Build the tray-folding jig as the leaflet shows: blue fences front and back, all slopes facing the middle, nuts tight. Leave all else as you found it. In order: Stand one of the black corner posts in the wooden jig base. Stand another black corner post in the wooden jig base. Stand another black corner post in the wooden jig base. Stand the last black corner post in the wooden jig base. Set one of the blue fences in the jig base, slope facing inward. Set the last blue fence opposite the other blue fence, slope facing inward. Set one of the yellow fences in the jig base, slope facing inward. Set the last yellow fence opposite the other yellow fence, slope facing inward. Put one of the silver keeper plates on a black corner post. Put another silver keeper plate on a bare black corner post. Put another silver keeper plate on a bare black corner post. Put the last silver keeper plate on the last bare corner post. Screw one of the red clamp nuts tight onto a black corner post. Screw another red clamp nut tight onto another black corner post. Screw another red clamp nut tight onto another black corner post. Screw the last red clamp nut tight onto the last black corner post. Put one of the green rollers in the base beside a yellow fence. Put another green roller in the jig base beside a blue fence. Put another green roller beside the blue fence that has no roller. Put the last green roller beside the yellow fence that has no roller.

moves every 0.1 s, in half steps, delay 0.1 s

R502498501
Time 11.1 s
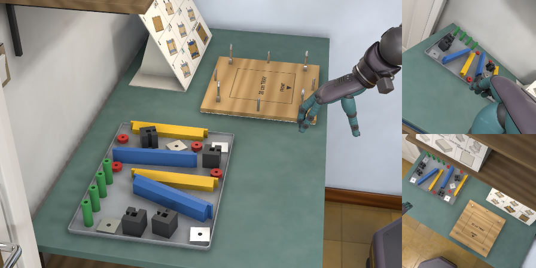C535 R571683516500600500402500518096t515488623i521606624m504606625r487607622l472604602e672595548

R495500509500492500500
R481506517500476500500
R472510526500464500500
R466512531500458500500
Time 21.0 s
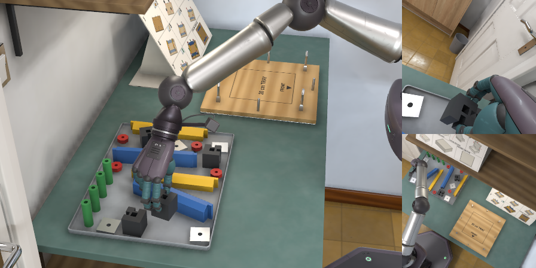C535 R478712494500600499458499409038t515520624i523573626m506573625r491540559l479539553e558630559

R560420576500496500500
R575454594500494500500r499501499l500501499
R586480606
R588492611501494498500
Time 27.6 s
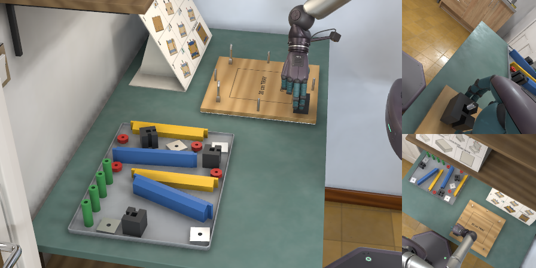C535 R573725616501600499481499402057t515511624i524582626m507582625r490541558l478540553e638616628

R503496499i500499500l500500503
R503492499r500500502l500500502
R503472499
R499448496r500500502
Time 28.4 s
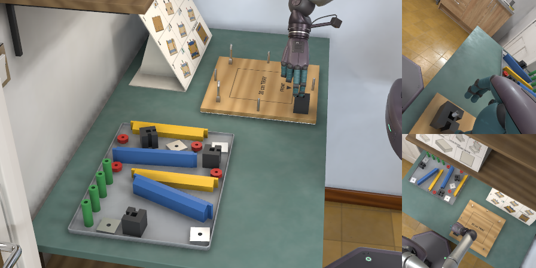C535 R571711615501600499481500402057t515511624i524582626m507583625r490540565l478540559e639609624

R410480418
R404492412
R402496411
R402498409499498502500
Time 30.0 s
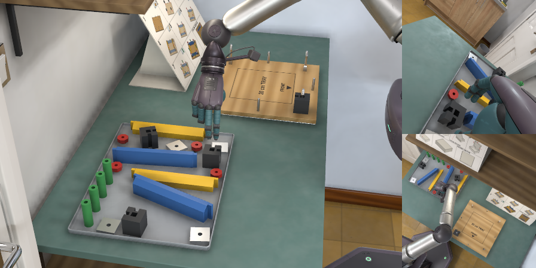C535 R509711559501600499483499401057t515511624i524582626m507583625r490540566l479540560e585618607

R491546490
R499522497501500503500
hold
hold
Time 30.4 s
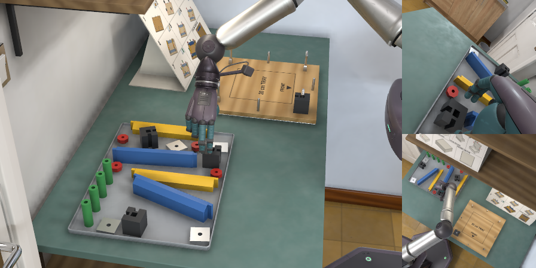C535 R505720556500600500483500401057t515511624i524582626m507583625r490540566l479540560e580625605

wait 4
R503498503
hold
hold
hold
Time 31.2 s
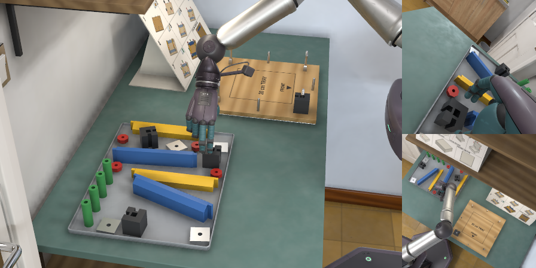C535 R505720556500600500483500401057t515511624i524582626m507583625r490540566l479540560e580624605

hold
R501508498
R501518498
R501530498
R503534499
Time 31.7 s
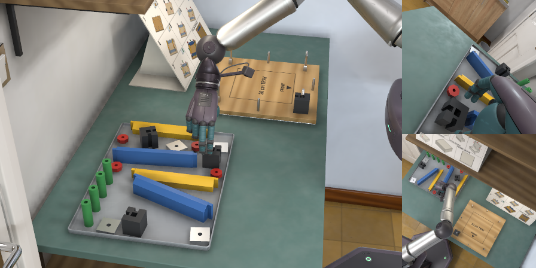C535 R505721556500600500483500401057t515511624i524582626m507583625r490540566l479540560e580625605

R503534499
R502528501
R502518501
hold
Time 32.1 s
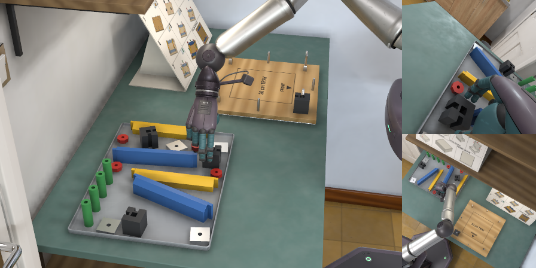C535 R505726556500600500483500401057t515511624i524582626m507583625r490540566l479540560e578629605

R503502499500500500500
hold
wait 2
Rt500506500i500494500m500494500
Rt500512500i500488500m500488500
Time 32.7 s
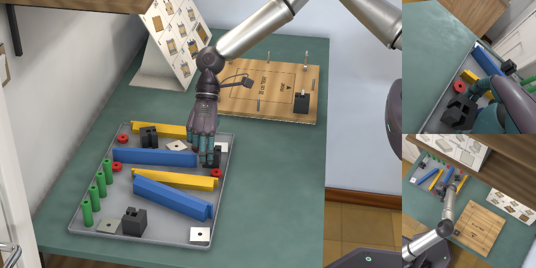C535 R505728556500600500483500401057t515511624i524582626m507583625r490540566l479540560e578630605

Rt500512500i500488500m500488500
Rt500511500i500488500m500488500
Rt501504499i499497499m500499499r500500499
Rt502516496i499493497m499495497r500500497l500500498
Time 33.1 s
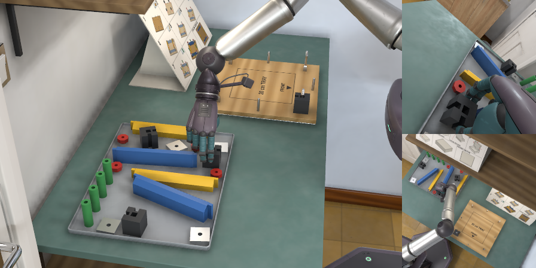C535 R505728556500600500483500401040t514517625i524572626m507573626r490540566l479540560e578630605

Rt503528492i498489496m499491495
Rt503529492i499487497m499488496r500500497l500500497
R500494500t502529492i498484497m500486496r500500497
R500470500l501500498
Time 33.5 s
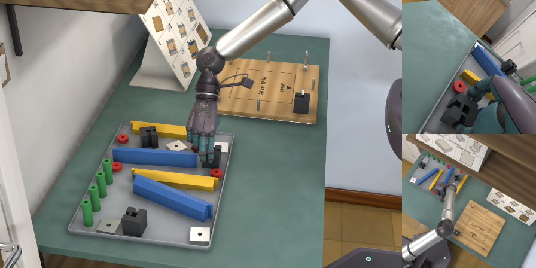C535 R505728556500600500483500401038t515520624i524573625m506573625r490540564l479540558e578630605

R502442501t502528492r500500497l501501498
R503408503l501501498
R504386508500502500500m499487496r499500497l500500498
R505378527500508500500l500500498
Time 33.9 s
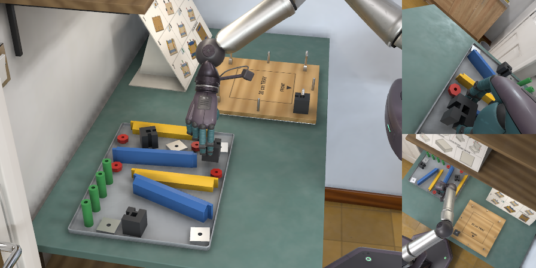C535 R505723556500600500483500401038t514519624i523572626m507573625r491540561l479540555e580625605

R510386550500516500500r500501497l500500498
R517418584500528500500
R521452611500538500500i499484496l500501498
R524478627499544497500
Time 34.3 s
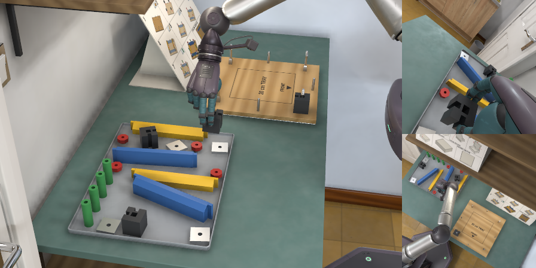C535 R506702563500600500475500403038t515520624i523573626m506573625r490541557l479540552e589613606

R522492632501546498500r499501499
R523498635500546500500
R524498633500544500500
R524498633500544500500
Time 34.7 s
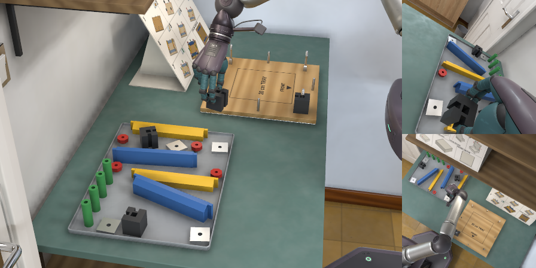C535 R509700585500600500451500413038t514519624i524572626m506573625r490542556l478541551e599610611

R523498635500546500500
R523500635500546500500
R526500634500546500500
R524500633502546501500
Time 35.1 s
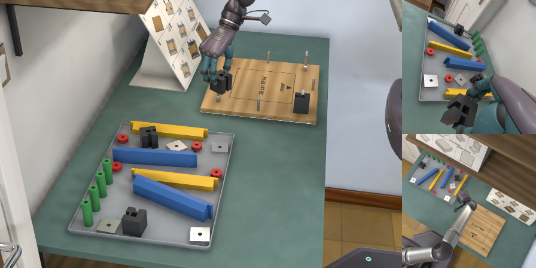C535 R513700608500600499430500429038t514519624i524572626m506573625r490542556l478541551e608609616

R524498633502546501500
R524498633502546501500
R524498633500544500500
R524498633500544500500
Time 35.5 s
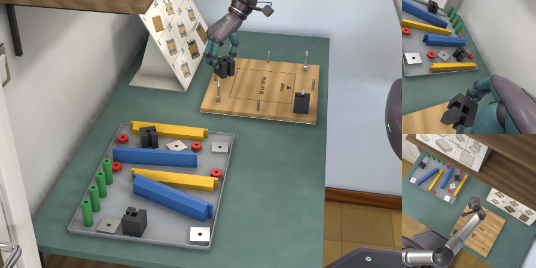C535 R517700631500600500413500450038t514519624i524572626m506573625r490542556l478541551e613610619

R524498633500546500500
R524498633502546501500
R524498633503546499500
R524496633503546499500
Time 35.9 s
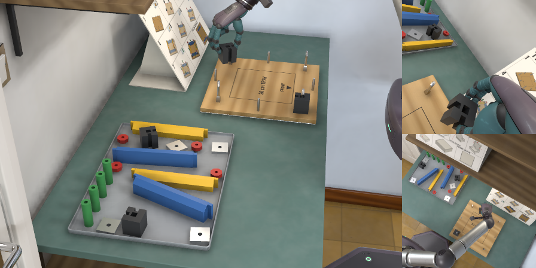C535 R520700654500600499403500475038t514520624i524572626m506573625r490542556l478541551e615613622

R522498631502546501500
R523500629502546501500
R523504624502542501500
R518516601500534500500
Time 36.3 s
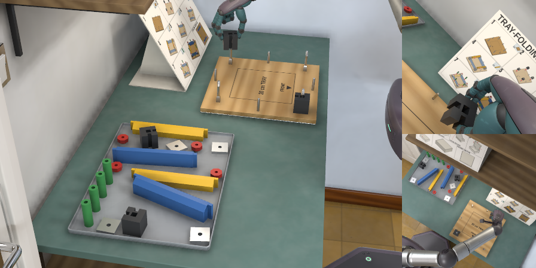C535 R524700677500600499400500502038t514520624i524572626m506573625r490542556l478541551e613618624

R513526572500526500500
R508524537
R504512514
hold
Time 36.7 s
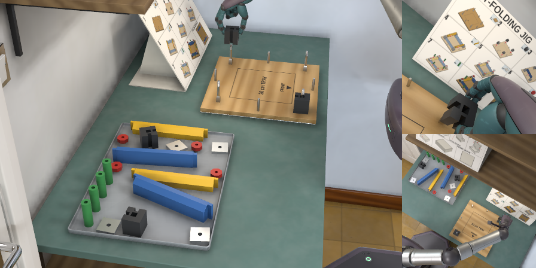C535 R526704691500600499402500519038t514520624i524572626m506573625r490542556l478541551e610625627

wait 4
R501496496
hold
hold
R501498496497502501500
R501498496495504502500
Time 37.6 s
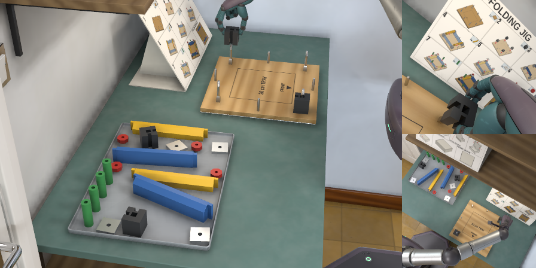C535 R526704692500600500402500519038t514520624i524572626m506573625r490542556l478541551e610625627

R501500496
R501506496
R501520496
R501536496
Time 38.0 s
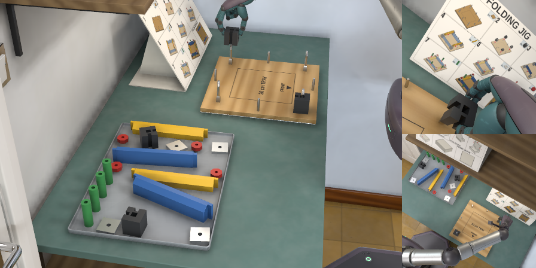C535 R526705691499600497402500521038t514520624i524572626m506573625r490542556l478541551e610626627

R501550498
R501556498
R501556498
R501550496
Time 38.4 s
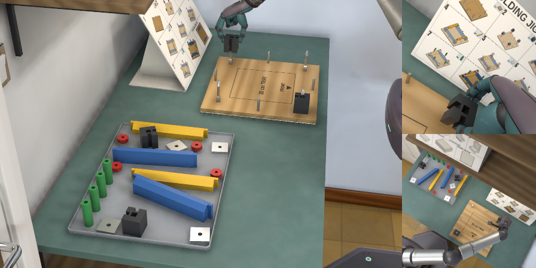C535 R526713691499600497402500521038t514520624i524572626m506573625r490542556l478541551e610630629

R501542496
R503536497
R503532499
R503526499
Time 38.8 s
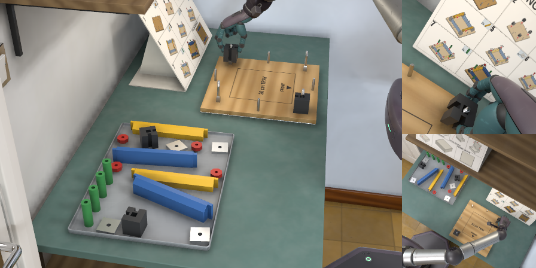C535 R526720691499600497402500521038t514520624i524572626m506573625r490542556l478541551e609634630

R501516498
hold
Rt504528492i498484496r500501499
hold
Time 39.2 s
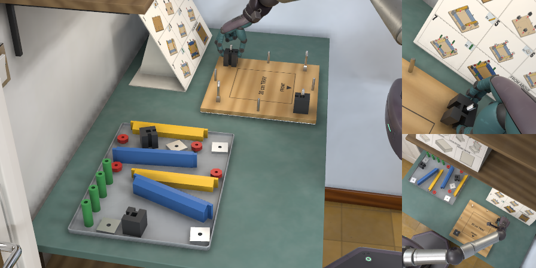C535 R526724691499600497402500521038t514519624i524572626m506573625r490542556l478541551e609637631

hold
Rt502515497i499492498m500493498
Rt499500500i501500500m500499500r500499500
Rt500498500i500502500m500502500
Rt500496500i500504500m500504500
Rt500492500i500510500m500510500r500499502l500499501
Rt501492500i500509500r500499504l500498505
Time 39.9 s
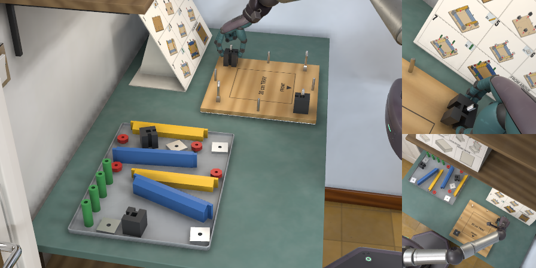C535 R526724691499600497402500521042t514517624i524574626m506574625r490542556l478541551e609637631

Rt501496500i500505500m500505500r500499507l500499504
Rl500499503
Rt500501500l501500502
Rt500501500r500500502
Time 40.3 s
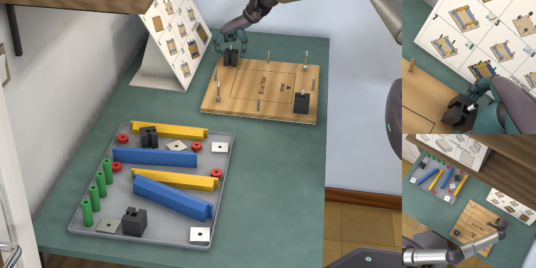C535 R526725691499600497402500521057t515510624i524583626m507583625r490540562l478540555e609637631

R501482498r500500502l500500502
R501458498r500500502l500500502
R499430491r500500502
R494408481500498500500l500500502
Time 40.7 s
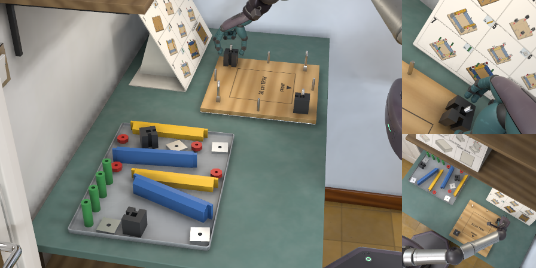C535 R526721691499600497402500521057t515511624i524583626m507583625r490540565l478539558e609635630

R479412457500496500500
R460438425500492500500
R445468396500488500500l501500501e489450471
R437488383500486500500
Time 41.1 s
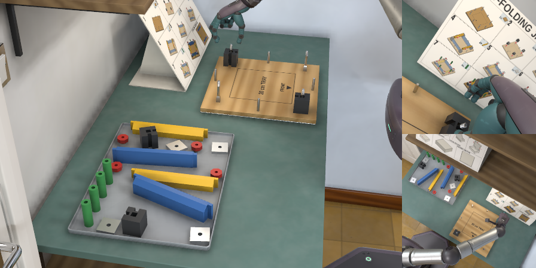C535 R521708683499600497402500518057t515511624i524583626m507583625r490540566l478539559e609625626

R434494378500486500500
R436496378502486501500
R436496378502486501500
R436498378502486501500
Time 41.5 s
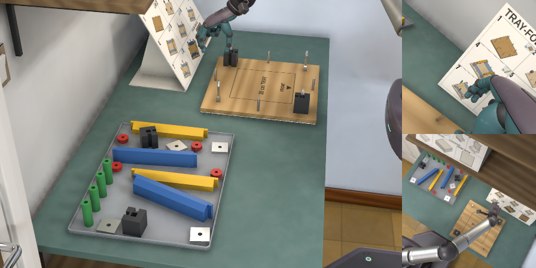C535 R512708666500600498401500511057t515511624i524583626m507583625r490540566l479539560e605618621

R436498380500486500500
R434498380500486500500
R436498380500486500500
R436498378502486501500
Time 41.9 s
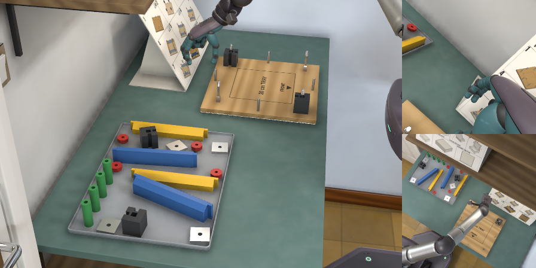C535 R499708643500600498400500502057t515511624i524583626m507583625r490540566l479539560e599614615

R436498378500488500500
R436498378500486500500
R436498380500486500500
R436498380502486501500
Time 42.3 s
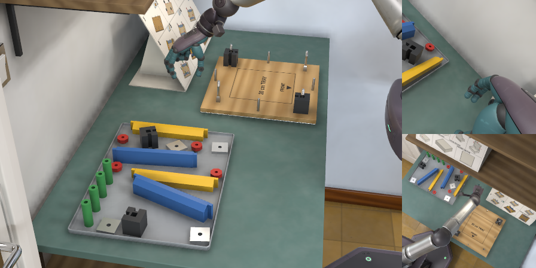C535 R488708623500600499400500494057t515511624i524583626m507583625r490540566l479539560e590613607

R436498380502486501500
R436498380502488501500
R436498380500488500500
R436498380500486500500
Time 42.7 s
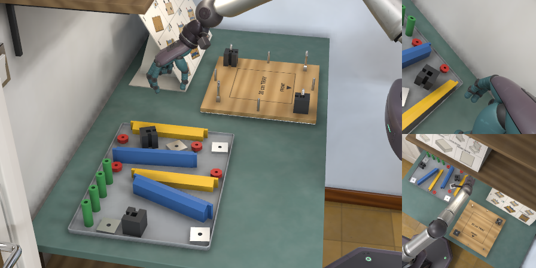C535 R477707602500600499401500486057t515511624i524583626m507583625r490540566l479539560e582613598

R438512385500486500500
R444534394502488501500
R457556417502490501500
R473568448
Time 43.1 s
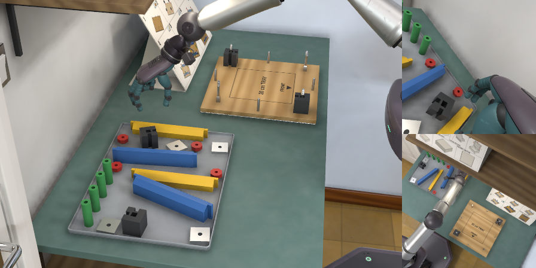C535 R466711583501600500402501479057t515511624i524583626m507583625r490540566l479539560e572618588

R489558477
R499536491
R501514498499500502500
R503502499
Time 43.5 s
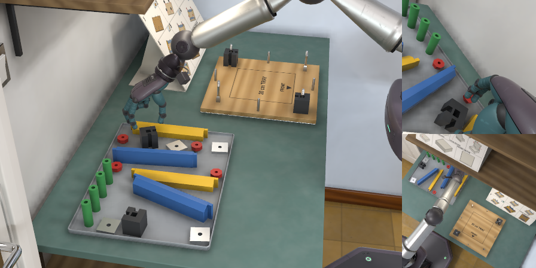C535 R464720579501600500403501477057t515511624i524583626m507583625r490540566l479539560e567625585

hold
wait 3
R503498503
hold
hold
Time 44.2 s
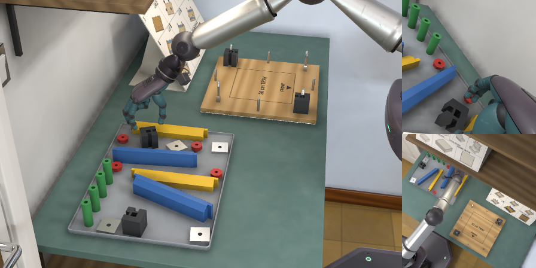C535 R464720579500600500403500477057t515511624i524583626m507583625r490540566l479539560e567625585

hold
R501506503
R501518503
R501528503
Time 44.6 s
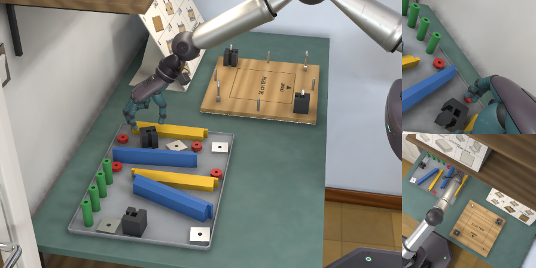C535 R464721579500600500403500477057t515511624i524583626m507583625r490540566l479539560e567625585

R502534501
R502534501
R502528501
R502518501
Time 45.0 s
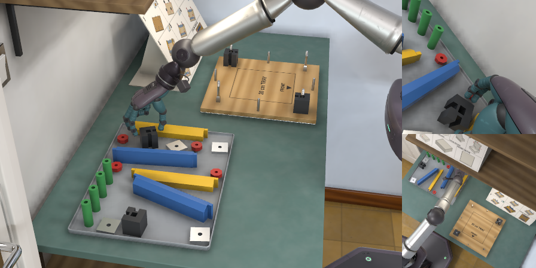C535 R464726579500600500403500477057t515511624i524583626m507583625r490540566l479539560e566628586

hold
hold
hold
Rt500506500i500494500m500494500
Rt500512500i500488500m500488500
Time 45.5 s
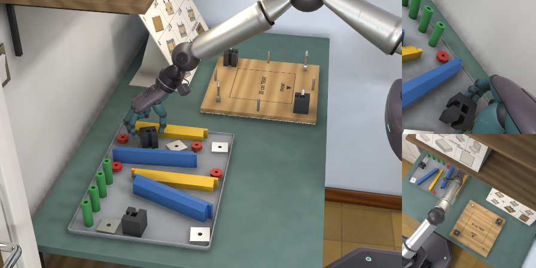C535 R464728579500600500403500477056t515511624i524582626m507583625r490540566l479539560e565630586

Rt500512500i500488500m500488500
Rt500511500i500487500m500488500
Rt500504499i499497499m500499499
Rt501516497i498493498m499495498r500500498l500500498
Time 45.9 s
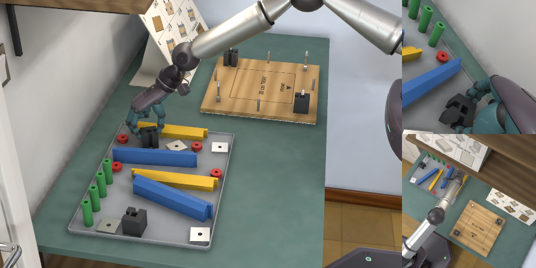C535 R464728579500600500403500477040t515518625i525573626m507573626r490540566l479539560e565630586

Rt503528493i498489497m499491496r500500497
Rt503529492i498486497m499488496l501500497
R503494499t503530491i499484496m500485495r500500497
R503470499t503529492i498483496r500500497l501500498
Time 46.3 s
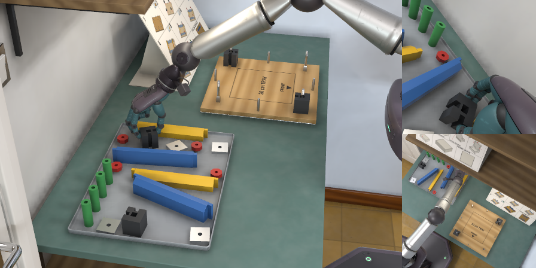C535 R464728579500600500403500477038t515520624i524573626m506573625r490540563l479539557e565630586

R502440501l500500498
R505402504499502502500i498483496r500500497l500500498
R512380508500504500500
R529374521500512500500r500501497l500500498
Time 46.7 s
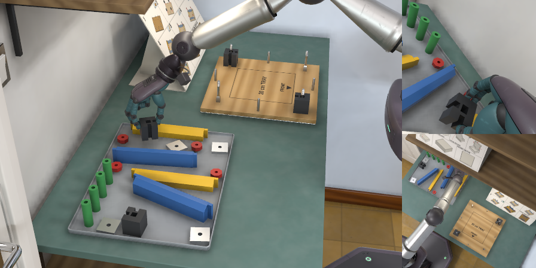C535 R464718580500600500403500477038t515520624i524573626m507573625r490540560l479540555e567625586

R551384537500522500500
R576418556500534500500r500501498l500501498
R592454570500542500500
R602482578498546499500r499501499l500501498
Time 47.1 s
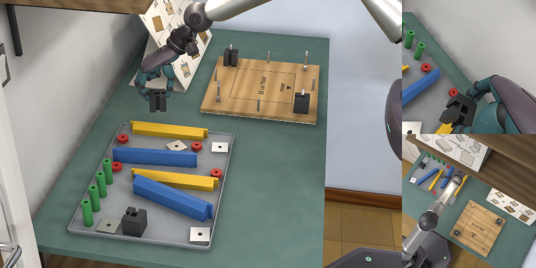C535 R472700586499600500400499491038t515520624i524573626m507573625r491541558l479540553e576609584

R607494582498548499500
R609498582501548498500
R610498580501548498500r500501499l500501499
R608498580501548498500
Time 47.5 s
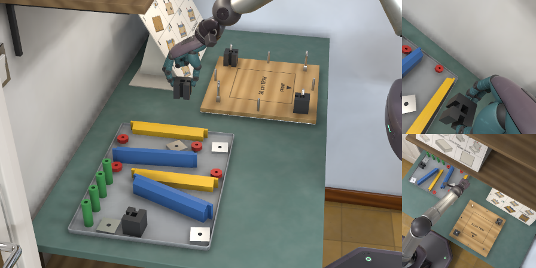C535 R490699600500600500402500519038t515520624i524573626m507573625r490542557l478541551e586597580

R608498580500548500500
R607498582500548500500
R607498582500548500500
R607498582501548498500
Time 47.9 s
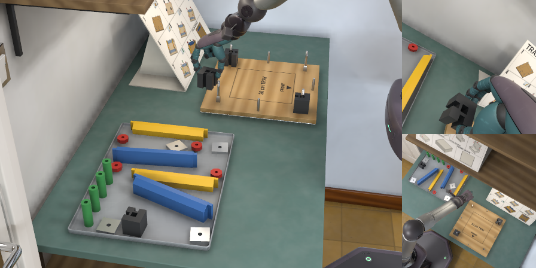C535 R508699614499600500411500546038t515520624i524573626m507573625r490542556l478542551e593590575

R607498582501548498500
R607498582501548498500
R607498582500548500500
R608498580500548500500
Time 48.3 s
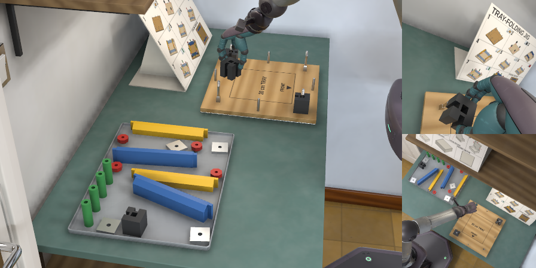C535 R526699627500600500427500569038t515520624i524573626m507573625r490542556l478542551e596586570

R608498580500548500500
R608498580501548498500
R607498582501548498500
R607500582501548498500
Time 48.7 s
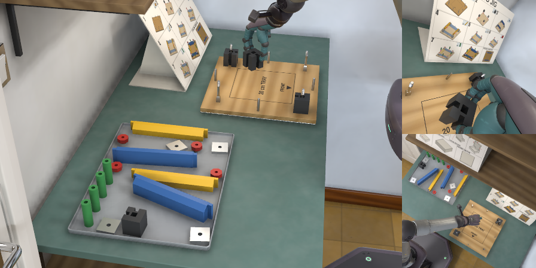C535 R544699641500600500450500586038t515520624i524573626m507573625r490542556l478542551e596585567

R607498582500548500500
R608498580500548500500
R608498580500548500500
R608500580501548498500
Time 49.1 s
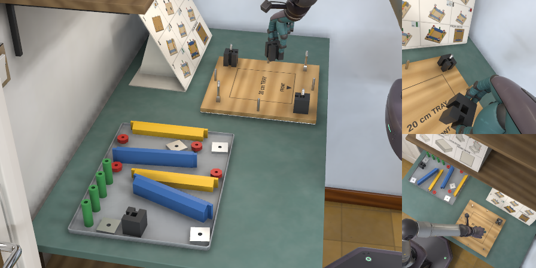C535 R561699655500600499476501597038t515520624i524573626m507573625r490542556l478542551e594587568

R608500580501548498500
R605500581503548499500
R604504578502546501500
R586516564500538500500
